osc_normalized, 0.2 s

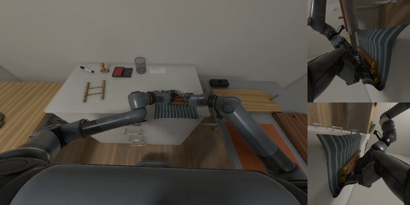R 505 -182 913, 82 22 -52, -26 97 -1, 0, tips 17 32 122, 23 45 123, 6 42 121, -14 42 56. L 512 -57 916, 82 -22 -52, 25 97 -1, 0, tips 17 -32 122, 23 -47 124, 6 -42 122, -14 -42 56. Base. Head 2 55. Camera 122 2 1395, 57 2 -82, 3 -100 0

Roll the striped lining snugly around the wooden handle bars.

[-0.042, -0.004, -0.038, 0.004, -0.111, 0.033, 1.00, 0.000, 0.000, 0.000, 0.000, 0.000, 0.000, 0.000, 0.000, 0.000, 0.000, 0.000, 0.000, -0.041, -0.002, -0.035, 0.007, -0.114, -0.033, 1.00, 0.000, 0.000, 0.000, 0.000, 0.000, 0.000, 0.000, 0.000, 0.000, 0.000, 0.000, 0.000, 0.000, 0.000, 0.000, 0.000, 0.000]
